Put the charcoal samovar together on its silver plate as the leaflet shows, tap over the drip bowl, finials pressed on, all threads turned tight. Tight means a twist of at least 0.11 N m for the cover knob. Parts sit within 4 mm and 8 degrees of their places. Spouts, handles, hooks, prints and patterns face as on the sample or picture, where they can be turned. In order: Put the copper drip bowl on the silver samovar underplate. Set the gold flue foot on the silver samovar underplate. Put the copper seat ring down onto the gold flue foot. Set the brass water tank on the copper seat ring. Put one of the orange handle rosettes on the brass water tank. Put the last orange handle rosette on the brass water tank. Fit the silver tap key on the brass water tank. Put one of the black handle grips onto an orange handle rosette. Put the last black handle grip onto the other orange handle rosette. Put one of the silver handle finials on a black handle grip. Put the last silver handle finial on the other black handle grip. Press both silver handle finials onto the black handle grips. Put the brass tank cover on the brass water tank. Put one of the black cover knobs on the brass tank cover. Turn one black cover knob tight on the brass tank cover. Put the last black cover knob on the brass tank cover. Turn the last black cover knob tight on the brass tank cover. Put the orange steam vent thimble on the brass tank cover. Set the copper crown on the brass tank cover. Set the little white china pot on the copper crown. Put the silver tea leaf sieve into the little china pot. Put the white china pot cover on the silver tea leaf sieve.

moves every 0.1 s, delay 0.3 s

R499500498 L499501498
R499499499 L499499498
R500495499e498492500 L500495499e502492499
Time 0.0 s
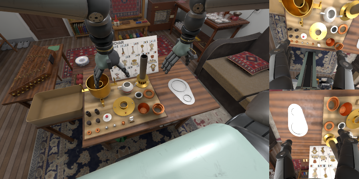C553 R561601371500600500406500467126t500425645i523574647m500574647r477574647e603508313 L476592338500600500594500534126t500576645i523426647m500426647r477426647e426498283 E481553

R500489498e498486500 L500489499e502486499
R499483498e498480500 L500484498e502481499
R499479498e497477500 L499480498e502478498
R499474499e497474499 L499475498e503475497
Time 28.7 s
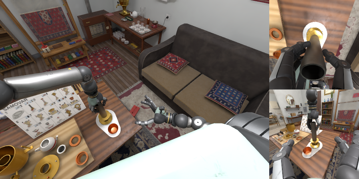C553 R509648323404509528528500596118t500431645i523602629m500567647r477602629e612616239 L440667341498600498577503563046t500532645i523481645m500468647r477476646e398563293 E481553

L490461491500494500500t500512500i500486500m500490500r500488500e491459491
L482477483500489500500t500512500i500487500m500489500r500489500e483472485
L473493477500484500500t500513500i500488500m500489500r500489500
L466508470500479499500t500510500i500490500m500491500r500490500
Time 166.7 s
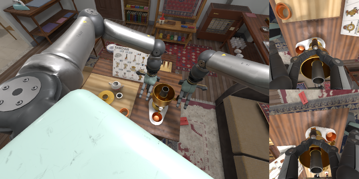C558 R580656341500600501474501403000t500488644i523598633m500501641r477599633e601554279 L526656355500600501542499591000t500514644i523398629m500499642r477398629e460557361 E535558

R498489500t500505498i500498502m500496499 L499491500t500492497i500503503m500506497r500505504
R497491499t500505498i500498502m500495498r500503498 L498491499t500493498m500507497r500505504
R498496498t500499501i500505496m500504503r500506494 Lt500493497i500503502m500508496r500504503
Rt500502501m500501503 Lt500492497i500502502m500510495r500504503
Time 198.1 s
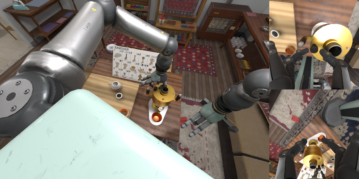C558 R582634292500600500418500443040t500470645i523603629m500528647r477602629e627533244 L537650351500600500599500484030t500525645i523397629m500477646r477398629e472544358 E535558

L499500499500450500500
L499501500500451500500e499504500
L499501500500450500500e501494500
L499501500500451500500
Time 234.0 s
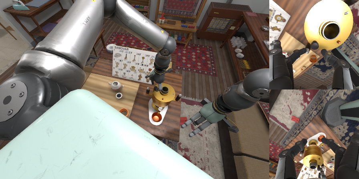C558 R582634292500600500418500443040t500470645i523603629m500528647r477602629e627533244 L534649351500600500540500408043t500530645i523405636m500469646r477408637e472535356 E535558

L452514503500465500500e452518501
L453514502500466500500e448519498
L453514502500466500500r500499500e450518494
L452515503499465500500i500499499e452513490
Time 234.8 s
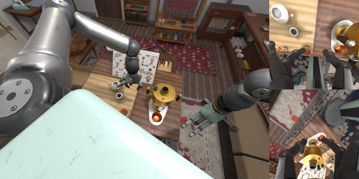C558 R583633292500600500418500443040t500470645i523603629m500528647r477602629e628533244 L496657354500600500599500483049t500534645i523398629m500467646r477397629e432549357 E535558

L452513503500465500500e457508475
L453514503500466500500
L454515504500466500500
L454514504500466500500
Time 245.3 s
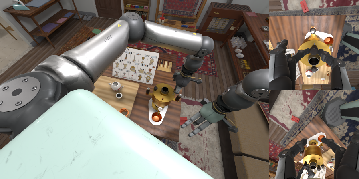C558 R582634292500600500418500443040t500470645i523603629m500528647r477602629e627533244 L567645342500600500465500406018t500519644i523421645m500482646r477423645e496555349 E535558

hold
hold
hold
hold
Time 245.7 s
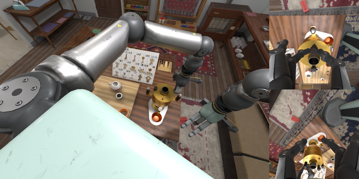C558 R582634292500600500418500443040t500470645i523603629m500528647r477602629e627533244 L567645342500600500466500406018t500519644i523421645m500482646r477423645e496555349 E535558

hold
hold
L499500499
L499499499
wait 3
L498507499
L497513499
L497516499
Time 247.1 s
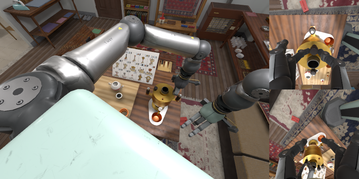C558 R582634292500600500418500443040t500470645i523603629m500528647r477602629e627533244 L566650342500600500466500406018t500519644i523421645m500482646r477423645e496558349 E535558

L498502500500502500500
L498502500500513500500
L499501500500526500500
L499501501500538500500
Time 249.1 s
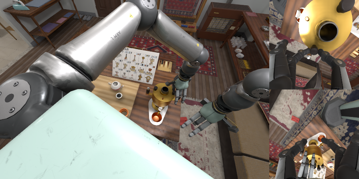C558 R582634292500600500418500443040t500470645i523603629m500528647r477602629e627533244 L567653343500600500492500600018t500519644i523421645m500483646r477423645e504540344 E535558

L498500500501547500500
L498500500500541500500e499496500
L498500500500531500500
L498501500500518500500
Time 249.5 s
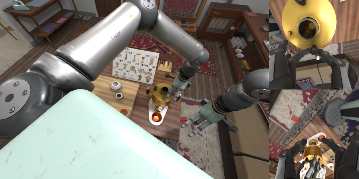C558 R582634292500600500418500443040t500470645i523603629m500528647r477602629e627533244 L567653342500600500563500578018t500519644i523421645m500483646r477423645e504540344 E535558

hold
L499500500
L499500500500500499500
hold
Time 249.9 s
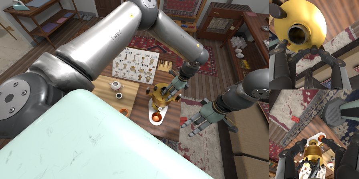C558 R582634292500600500418500443040t500470645i523603629m500528647r477602629e627533244 L567653342499600501587500549018t500519644i523421645m500483646r477423645e504540343 E535558

hold
L499500500500500500500t500491497i500501500m500515494
Lt500497499m500505498
Lt500501500i500499500m500499500
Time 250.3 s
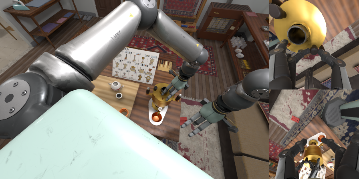C558 R582634292500600500418500443040t500470645i523603629m500528647r477602629e627533244 L567653342500600500587500548018t500519644i523421645m500483646r477423645e504540344 E535558

Li500499500
Lt500501500
Lt500501500m500499500
Lt500503500m500497500
Lt500504500
Lt500502500i500496498r500495498
Lt500502500i500487493r500486492
L498501499500498500500i500486492m500499500r500481489
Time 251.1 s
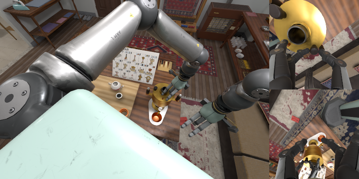C558 R582634292500600500418500443040t500470645i523603629m500528647r477602629e627533244 L567653343500600500587500548026t500523645i523421645m500479646r477423645e504540343 E535558

L498499499500488500500i500489492r500484489
L499497500500475500500i500494496r500489491
L499496500500462500500i500489491r500496496
L499495500500454499500r500492493
L499497500500451500500i500492493
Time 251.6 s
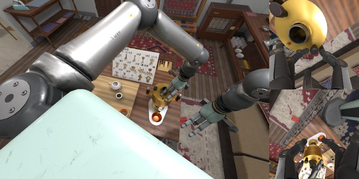C558 R582634292500600500418500443040t500470645i523603629m500528647r477602629e627533244 L567653342500600500584500555029t500524645i523408638m500477647r477404635e504540344 E535558

L499499500500450500500
L499500500500451500500r500497497
L499500500500451500500r500499499e498505502
L499500500500450500500
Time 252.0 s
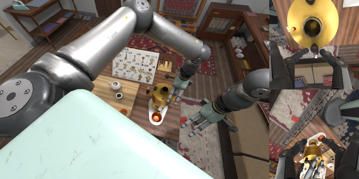C558 R582634292500600500418500443040t500470645i523603629m500528647r477602629e627533244 L567651342500600500533500594030t500525645i523399630m500477647r477400631e501545346 E535558

L499500500500450500500r500498498e500502500
L498501500500450500500e500500500
L499501500500450500500e501497500
L499501500500450500500e501499500
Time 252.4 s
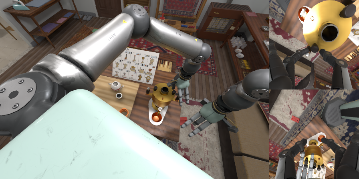C558 R582634292500600500418500443040t500470645i523603629m500528647r477602629e627533244 L567650342500600500460500592030t500525645i523398629m500477647r477399630e499550347 E535558

L499500500500450500500e501496500
L498500500500451500500e501495500
L498501500500450500500e501496500
Re501498497 L499501500500450500500e501497499
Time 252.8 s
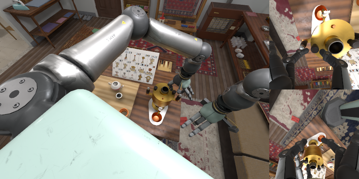C558 R582634292500600500418500443040t500470645i523603629m500528647r477602629e627533244 L567650343500600500408500539030t500525645i523398629m500477647r477399631e499551348 E535558

L499502500500450500500
L499503500501450500500
L497505501501452500500e499510501
L498506501500458499500e499507501
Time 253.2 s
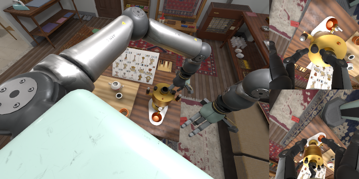C558 R582634292500600500418500443040t500470645i523603629m500528647r477602629e627534244 L567650343500600500406500465030t500525645i523398629m500477647r477399631e499551348 E535558

L499505500500468499500
L498503500500482500500
hold
hold
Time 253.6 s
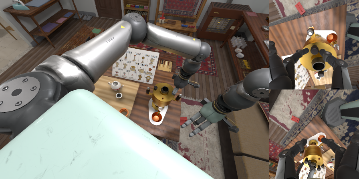C558 R582634292500600500418500443040t500470645i523603629m500528647r477602629e627533244 L567652343500600500451500413030t500525645i523398629m500477647r477399631e498556348 E535558

hold
hold
hold
hold
Lt500497500m500503500r500499499
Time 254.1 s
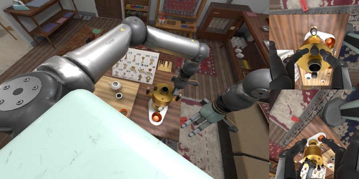C558 R582634292500600500418500443040t500470645i523603629m500528647r477602629e627534244 L567653343500600500466500406030t500525645i523398629m500477647r477399631e498558348 E535558

Lt500495500m500505500
hold
Lt500495500m500505500r500498498
Lt500501500m500505500
L499501500t500499500m500501500
Lt500494498i500501501m500507497r500498498
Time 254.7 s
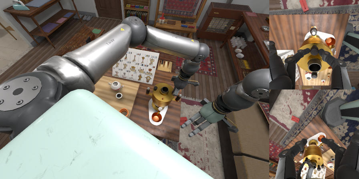C558 R582634292500600500418500443040t500470645i523603629m500528647r477602629e627534244 L567653343500600500466500406022t500521645i523398629m500481647r477400631e498558348 E535558

Lt500489496i500506505m500514494r500501501
Lt500486495m500518492r500505504
Li500506505r500507505
L499500500500507500500i500506505r500507505
L499500500500519500500i500507505r500507505
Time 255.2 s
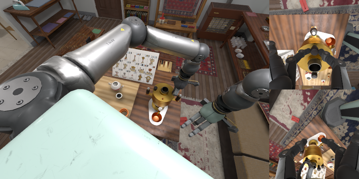C558 R582634292500600500418500443040t500470645i523603629m500528647r477602629e627534244 L567653343500600500466500406019t500521645i523399631m500484646r477401632e498558348 E535558

L499501500500531499500i500507505r500507504
L499500499500542499500i500507504r500507504e503486500
L499500499500548500500i500506504
L499501500500549500500i500506503r500506503e506482498
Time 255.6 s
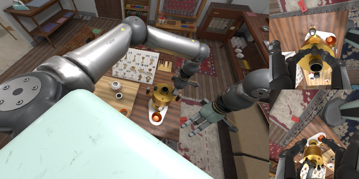C558 R582634292500600500418500443040t500470645i523603629m500528647r477602629e627534244 L567653343499600500454500411018t500520645i523407637m500484646r477409638e498558348 E535558

L499501500500550500500
L498500499500549500500
L498501499500549500500i500504502r500504502
L498501500500550500500e505481496
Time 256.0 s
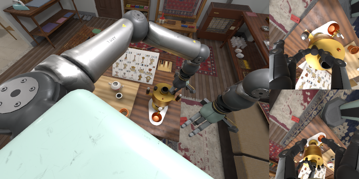C558 R582634292500600500418500443040t500470645i523603629m500528647r477602629e627534244 L567653343500600500408500461018t500520645i523415642m500484646r477416642e499552348 E535558

L498500500500549500500i500504502
L498501500500549500500
L498501500500550500500e507481493
L498501500500550500500
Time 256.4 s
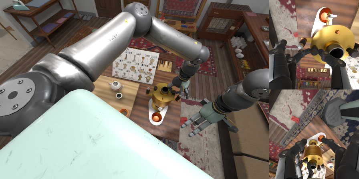C558 R582634292500600500418500443040t500470645i523603629m500528647r477602629e627534244 L567653343500600500407500536018t500520645i523419644m500484646r477421645e501547346 E535558

L498501500500549500500e503489496
L498501500500550500500e499497500
L498501500500549500500
L498501501500549500500e500494499
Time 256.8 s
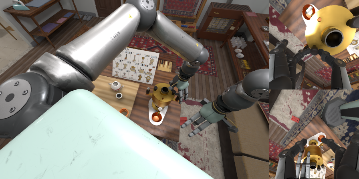C558 R582634292500600500418500443040t500470645i523603629m500528647r477602629e627534244 L567653343500600500456500590018t500520645i523421645m500484646r477422645e504541344 E535558

L498501500500550500500e499496500
L498501500500550500500e499496500
L498501500500546500500e500499500
L498501500500538500500
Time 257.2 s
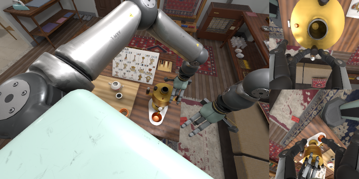C558 R582634292500600500418500443040t500470645i523603629m500528647r477602629e627534244 L567653343500600500529500596018t500520645i523421645m500484646r477422645e504540344 E535558

L498501500500525500500
L498501500500510500500
hold
L499501500500500500500
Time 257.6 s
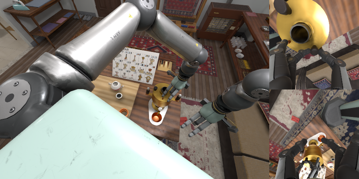C558 R582634292500600500418500443040t500470645i523603629m500528647r477602629e627534244 L567653343500600500583500556018t500520645i523421645m500484646r477422645e503540344 E535558

hold
hold
Lt500493498m500509497
Lt500499500m500501500
Lt500501500m500499500
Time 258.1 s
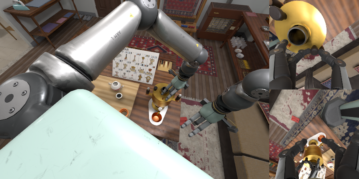C558 R582634292500600500418500443040t500470645i523603629m500528647r477602629e627534244 L567653343500600500587500549020t500520645i523421645m500482646r477422645e504540344 E535558

L498501500
Lt500501500
Lt500501500m500499500
Lt500504500m500497500
Lm500496500
Li500498499m500497500r500498499
Lt500501500i500488493m500498500r500487493
L499499499500493500500i500486492r500486492
L499497499500481500500i500486492m500499500r500486492
L499496500500469499500i500488491r500488491
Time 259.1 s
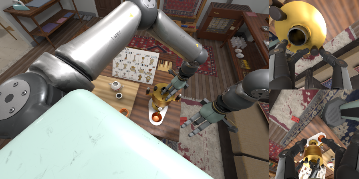C558 R582634292500600500418500443040t500470645i523603629m500528647r477602629e627534244 L567653343500600500587500549029t500525645i523421645m500478646r477422645e504540344 E535558

L499496500500458499500i500491492r500490492
L499497500500453500500i500496496r500493494
L499498500500451500500i500494495
L500499500500450500500r500498498
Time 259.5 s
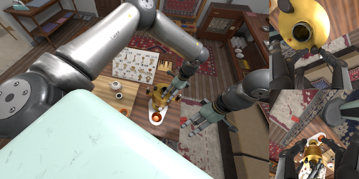C558 R582634292500600500418500443040t500470645i523603629m500528647r477602629e627534244 L567652343500600500571500570030t500525645i523404635m500477646r477405636e502541345 E535558

L500500499500450500500e499508501
L499501499500450500500r500499499
L499501500500450500500
L499501500500451500500e501501500
